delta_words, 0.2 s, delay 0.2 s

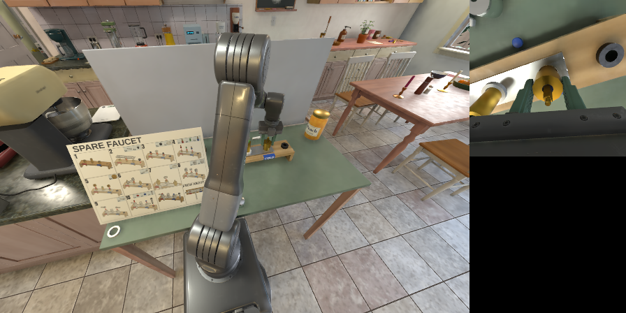R 170 537 623, 0 100 0, 100 0 -1, 41. Base. Head -14 46. Camera 662, 0 72 70, 100 0 0

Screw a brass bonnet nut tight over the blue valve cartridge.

R right 2 open 15 B500500500
